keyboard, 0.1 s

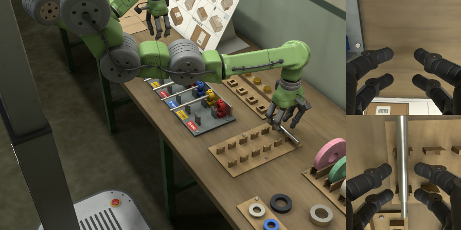R 301 950 1051, -1 100 0, -88 -1 -48, 26, tips 18 -21 147, 18 21 147, -18 21 147, -18 -21 147. L -95 902 1546, 0 100 0, -48 1 88, 24, tips 18 20 147, 18 -20 147, -18 -20 147, -18 20 146. Base. Camera 1001, -3 65 76, 100 4 0

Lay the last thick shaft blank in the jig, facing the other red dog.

R> f4 x10 thumb 0 2 0 index 0 -2 0 middle 0 -2 0 ring 0 2 0
